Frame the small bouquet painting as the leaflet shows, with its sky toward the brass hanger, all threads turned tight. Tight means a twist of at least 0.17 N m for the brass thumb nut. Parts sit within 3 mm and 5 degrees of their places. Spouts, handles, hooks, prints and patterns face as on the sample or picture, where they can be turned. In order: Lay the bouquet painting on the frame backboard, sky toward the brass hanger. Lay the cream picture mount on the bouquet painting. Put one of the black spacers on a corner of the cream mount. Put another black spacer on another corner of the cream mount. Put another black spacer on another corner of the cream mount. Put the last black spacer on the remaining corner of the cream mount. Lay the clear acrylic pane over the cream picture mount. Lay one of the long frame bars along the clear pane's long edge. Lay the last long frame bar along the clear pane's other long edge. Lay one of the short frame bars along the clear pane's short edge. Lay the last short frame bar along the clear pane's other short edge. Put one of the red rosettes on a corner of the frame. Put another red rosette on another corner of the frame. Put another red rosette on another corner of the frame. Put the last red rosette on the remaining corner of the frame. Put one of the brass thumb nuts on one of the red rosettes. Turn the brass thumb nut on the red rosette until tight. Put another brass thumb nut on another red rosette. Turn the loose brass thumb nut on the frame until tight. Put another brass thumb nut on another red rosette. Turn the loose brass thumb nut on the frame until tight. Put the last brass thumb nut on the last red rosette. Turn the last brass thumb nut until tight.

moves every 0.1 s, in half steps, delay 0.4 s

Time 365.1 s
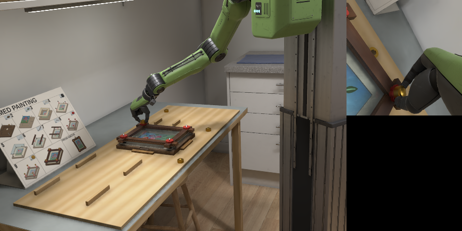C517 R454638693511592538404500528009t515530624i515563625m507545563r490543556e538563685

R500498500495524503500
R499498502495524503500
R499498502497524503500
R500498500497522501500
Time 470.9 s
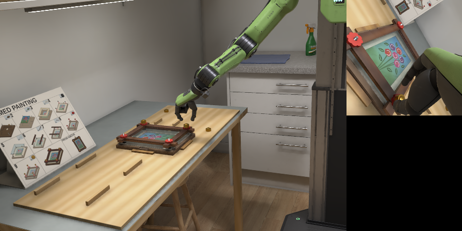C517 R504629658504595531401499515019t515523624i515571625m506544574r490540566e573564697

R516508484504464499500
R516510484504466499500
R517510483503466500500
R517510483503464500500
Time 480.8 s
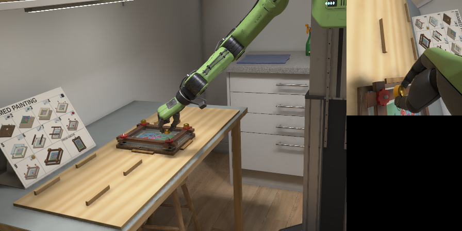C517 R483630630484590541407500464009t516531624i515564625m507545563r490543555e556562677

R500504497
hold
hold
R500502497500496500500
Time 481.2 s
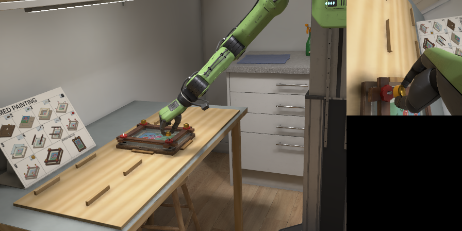C517 R484633632480590539411500455009t516531624i515564625m507545563r490543555e557562679

R500506497500494500500
R500508500500494500500
R501508502500494500500
R501508502500492500500
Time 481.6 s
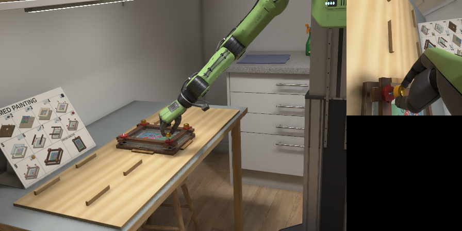C517 R484634632480590539411500455009t515531624i515564625m507545563r490543555e557562679

R501508502500492500500
R501508502500494500500
R503508500500496500500
hold
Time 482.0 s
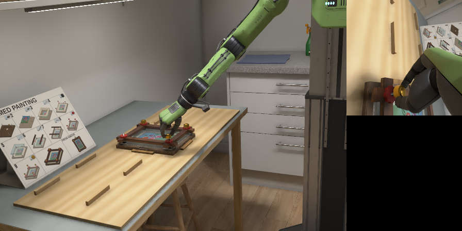C517 R484636632478590538413500450009t515531624i515564625m507545563r490543555e558562680

Rt504514496
hold
hold
R500504500
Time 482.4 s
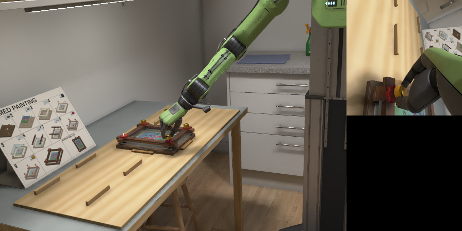C517 R484637631477590537415500447008t513531624i515564625m507545563r490543555e558562680

R497502500500502500500
hold
R498504501500502500500
R500504503
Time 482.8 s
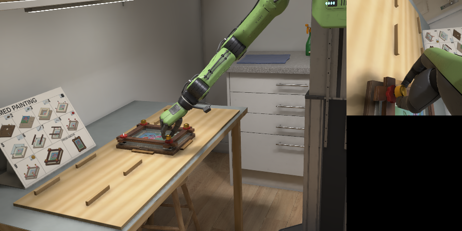C517 R484637631477590537415500447008t513531624i515564625m507545563r490543555e558562680

hold
R500504503
R502504503
R504504502500498500500t505513496
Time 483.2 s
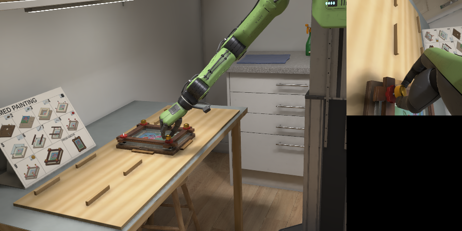C517 R484636632477590537415500448008t514531624i515564625m507545563r490543555e558562680

R503504500
hold
R500504500
R499504498
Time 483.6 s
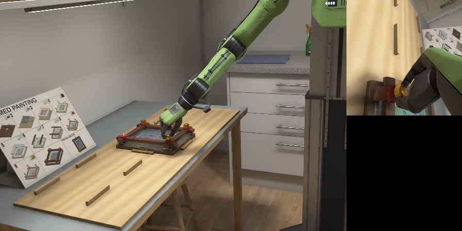C517 R484636632477590537415500447008t514532624i515564625m507545563r490543555e558562680

R499504498
R497504500
R498504501500502500500
hold
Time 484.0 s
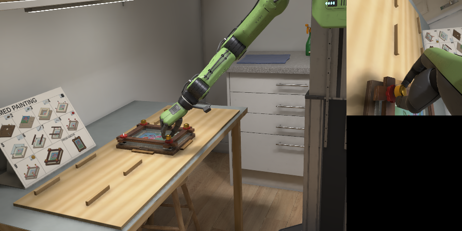C517 R484636632476590537415500447008t514531624i515564625m507545563r490543555e558562680

R500506500500500500500
hold
hold
R501500502500504500500
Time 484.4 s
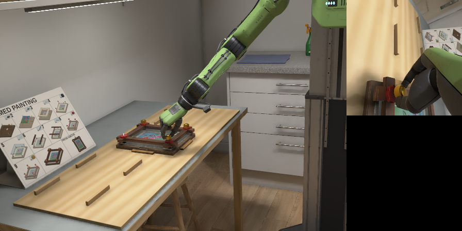C517 R484636632477590537415500447008t515531624i515564625m507545563r490543555e558562680

R500494500500510500500
R498490501500512500500
R499486498500510500500
R500490500
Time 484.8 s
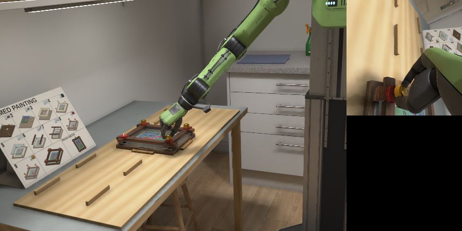C517 R484636632477590537415500448008t515531624i515564625m507545563r490543555e558562680

R501496502500502500500
Rt500513496
hold
hold
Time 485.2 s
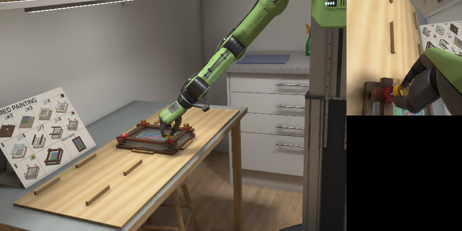C517 R484634631480590538412500453009t518531624i515564625m507545563r490543555e557562679

R500504503500498500500
R499508506500496500500
R501510504500494500500
R501508502500494500500t499513496
R502506499500494500500
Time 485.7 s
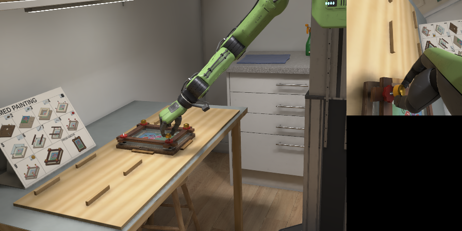C517 R484634632480590538412500453008t517531624i515564625m507545563r490543555e557562679

R502506499500494500500
hold
hold
hold
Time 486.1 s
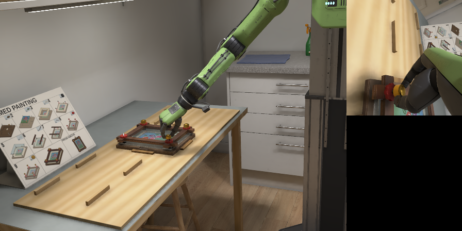C517 R484636633478590537413500450008t516531624i515564625m507545563r490543555e558562680

R500502500
R499500498500502500500
hold
R498502501500504500500t504513497
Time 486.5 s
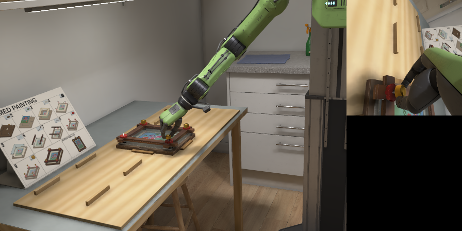C517 R484637632477590537415500448008t514531624i515564625m507545563r490543555e558562680

R498502504
R500502503
R502502503500498500500
R504502502
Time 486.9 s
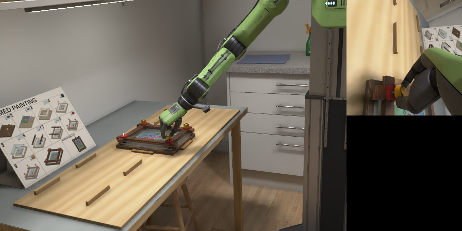C517 R484636632477590537414500449008t514531624i515564625m507545563r490543555e558562680

R503502500500498500500
R502502496500498500500
hold
R499502496
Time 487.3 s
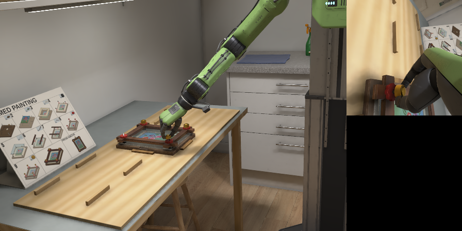C517 R484637633478590537414500449008t516531624i515564625m507545563r490543555e558562680

hold
R497498500t499513496
R497498502500502500500
R495500504
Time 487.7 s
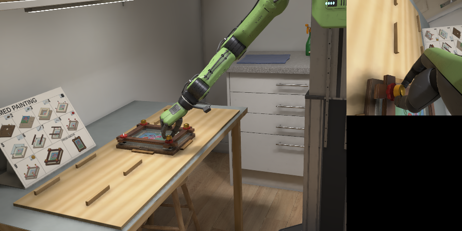C517 R485637632477590537415500448009t517531624i515564625m507545563r490543555e558562680

hold
R501500502500498500500
hold
hold
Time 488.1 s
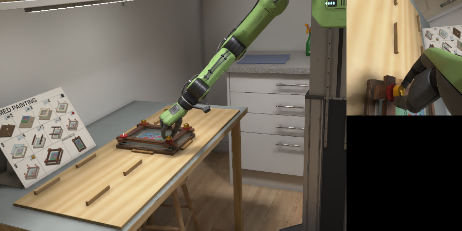C517 R484637632478590537414500449009t516530625i515563625m507545563r490543555e558562680

hold
hold
R501502502500498500500
R501506502500496500500
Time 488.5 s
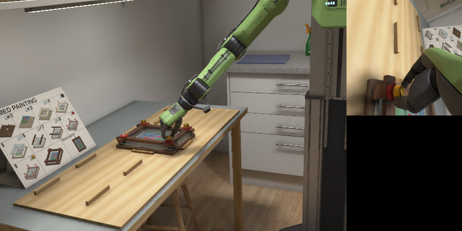C517 R484637632477590537415500448009t516530624i516563625m507545563r490543555e558562680

hold
hold
hold
R497502502495524496500t500516495i503485495
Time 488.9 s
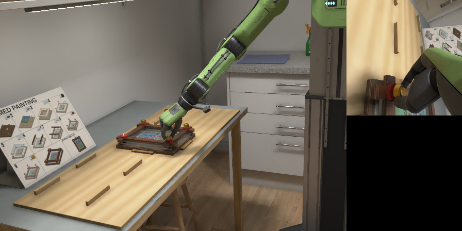C517 R484637632477590537415500447009t516530624i516563625m507545563r490543555e558562680

R494500502488552494500t500517495
R492500503482580493500i502484495
R491500504476600495500
R492498506476610501500
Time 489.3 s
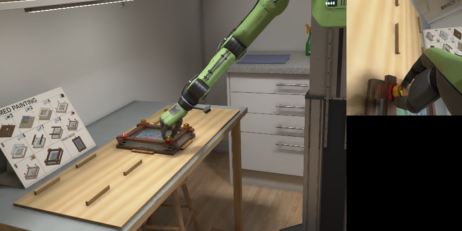C517 R484638632480591536412500452009t516530624i516563625m507545563r490543555e558563679

R495498506478612504500
R496498505482614509500
R498498504486612511500t504518494i502487495
R499498506490604513500
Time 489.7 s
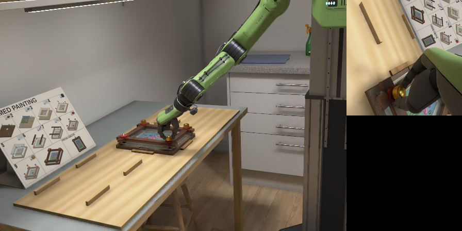C517 R484638632505596526402500519009t514529625i516562625m507545563r490543555e556566665

R500498503494598515500t506518494
R501496502496572511500
hold
R498498501498506501500t507519495
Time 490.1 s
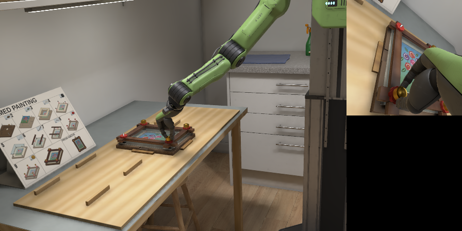C517 R484638633511599507447500585009t512529624i516561625m507545563r490543555e550563646

R498498501498500501500
hold
Rt505517495i502487496
R494498499500484497500t502508498i501494498
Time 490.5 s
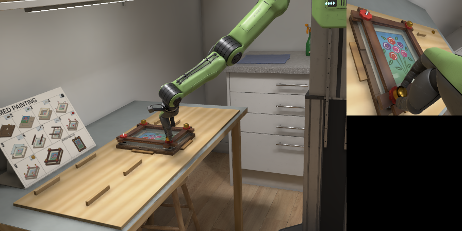C517 R484638632508600502476500597009t513530624i516562625m507545563r490543555e547558637

R493498500502460493500t499500500i500500499
R494500499504432492500t499498500i500501500
R497500500506412491500t499497500i500503500
R499500498509400488500i500503500
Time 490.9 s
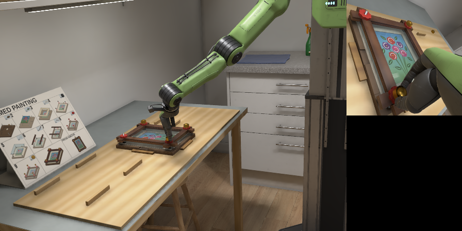C517 R485637632509600503473500596009t514530625i516563625m507545563r490543555e547559638

R500500497513398490500t500499499
R502502493514398492500i500500501
R503502490518398494500i500499500
R504502492520400497500i500499500
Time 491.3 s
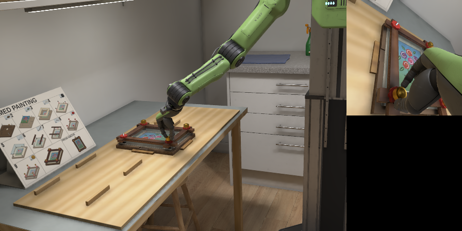C517 R484637633512598514424500565015t514525625i516565625m507545563r490543555e553565654

R508504494521402502500t500499500m500500501r500500501
R509504496522402506500i500502500m500499505r500498505
R510504500523402510500t501500500m500498507r500497506
R508502501519402516500i500502501m500498508r500497507
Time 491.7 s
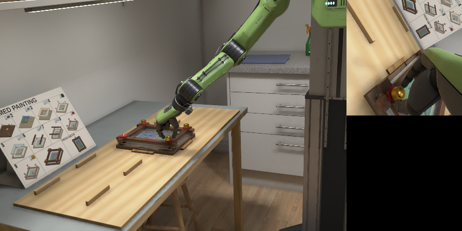C517 R484637632498595532400500495015t514525624i516565625m507545563r490543555e557565670

R510504503516402518500m500498504r500499506
R509504506514404522500i499501500m500500502
R509504508510406527500m500500502
R506506508507412532500m500502503r500500501
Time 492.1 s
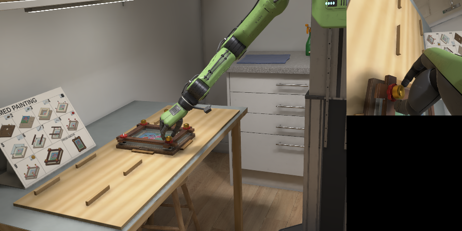C517 R484637632465587534430500429016t515524624i516567625m507543569r490540561e559560684

R506506508501420539500m500501502
R508504507498444531500
R504500502498476514500m500500501
hold
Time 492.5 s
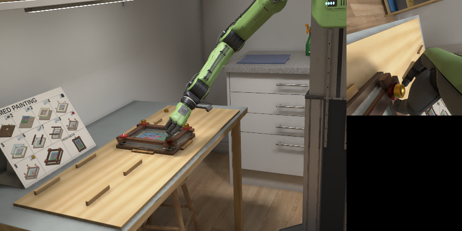C517 R485638632434575506492500400016t515525624i515568625m507542573r490540565e559555692

R499498498500500500500
Ri500501500
Rt500504500i500496500
hold
